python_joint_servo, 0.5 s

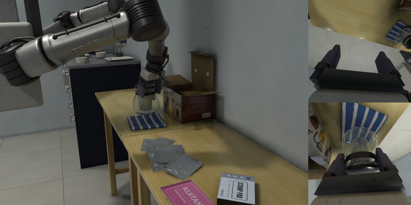R joints 112 27 -123 101 123 -51 131, 509 -69 148, -8 33 -94, -97 -24 0, 79. L joints 117 50 -96 98 109 -102 49, 506 286 347, 0 0 -100, 0 -100 0, 94. Torso joints 217. Camera 61 -1093 425, 40 87 -28, 91 -42 -3
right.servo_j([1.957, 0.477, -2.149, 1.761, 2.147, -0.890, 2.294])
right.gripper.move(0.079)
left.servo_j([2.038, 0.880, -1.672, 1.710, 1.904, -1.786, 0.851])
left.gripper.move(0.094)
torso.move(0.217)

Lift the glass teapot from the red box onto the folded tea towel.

right.servo_j([1.895, 0.468, -2.170, 1.751, 2.097, -0.839, 2.295])
right.gripper.move(0.060)
